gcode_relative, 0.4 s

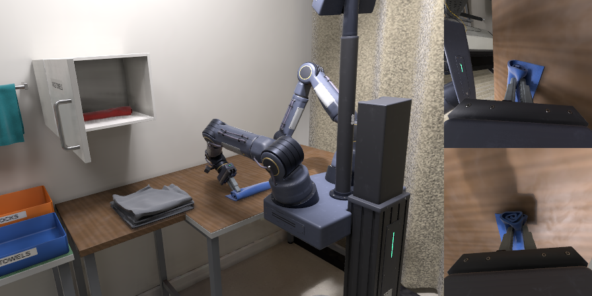R 437 -111 26, 19 1 -98, -98 -5 -19, 19. L 461 110 29, -77 -4 -64, 64 3 -77, 8. Base. Camera -726 942 665, 81 -52 -28, -55 -83 -6

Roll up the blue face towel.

T1 G91 G1 X0.0 Y0.0 Z0.0 A0.0 B0.0 C0.0 S16.8
T2 G91 G1 X0.3 Y0.7 Z0.7 A0.0 B0.2 C0.0 S25.5
